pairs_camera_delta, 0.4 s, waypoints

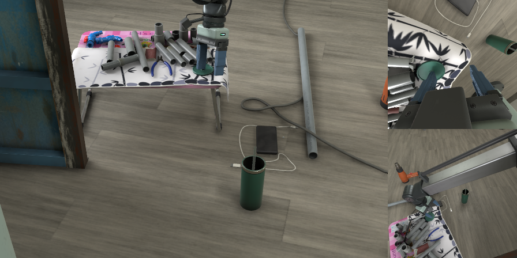R 47 -180 1672, -7 95 31, 56 29 -77, 78. Camera 1141, 0 -79 -62

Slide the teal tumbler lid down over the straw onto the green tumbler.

position x=-3 y=-11 z=-4 rotation rx=+1.2 ry=-9.4 rz=-3.9 grip=-7
